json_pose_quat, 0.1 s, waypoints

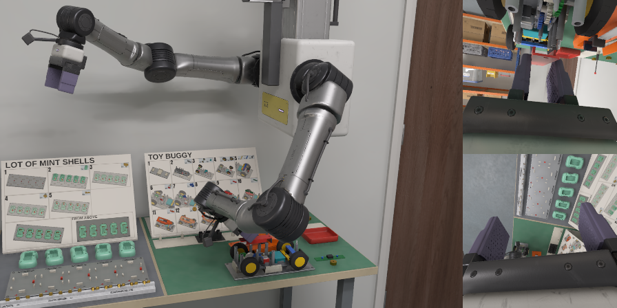R 704 20 1334, 29 11 -95, 34 -94 0, 94. L 194 106 897, -71 -1 -71, 2 -100 0, 24. Base. Camera 659 1392 1496, -29 -92 -25, -96 29 2
{"right": {"position": [0.704, 0.020, 1.334], "rotation": [0.028, -0.972, -0.173, -0.154], "gripper": 0.094}, "left": {"position": [0.194, 0.106, 0.897], "rotation": [0.004, 0.924, 0.008, -0.383], "gripper": 0.024}, "base": [0.000, 0.000, 0.000]}

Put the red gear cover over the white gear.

{"right": {"position": [0.703, 0.020, 1.333]}, "left": {"position": [0.203, 0.107, 0.895], "rotation": [0.004, 0.924, 0.008, -0.382], "gripper": 0.014}}
